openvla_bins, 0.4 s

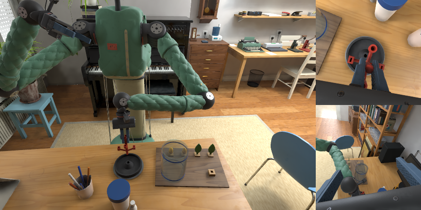R -300 -261 675, 89 46 0, -9 17 -98, 110. L -167 184 903, 5 98 17, -99 8 -14, 13. Camera 840, 2 -84 -55

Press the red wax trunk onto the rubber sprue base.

128 128 128 128 128 128 255 129 135 128 128 128 128 0
